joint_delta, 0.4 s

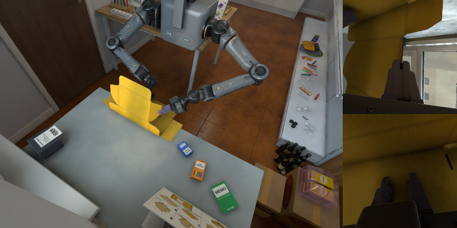R joints 60 22 -91 99 -37 -76 128, 549 -22 791, 78 -3 -63, -4 -100 0, 30. L joints 58 66 -87 116 2 -10 59, 555 160 910, 70 -63 -35, 70 69 17, 3. Torso joints 345. Base. Camera 1094 488 1705, -55 -27 -79, -50 86 6

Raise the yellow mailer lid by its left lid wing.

R496501499497497507499500 L648400546316156676699503 B500500500
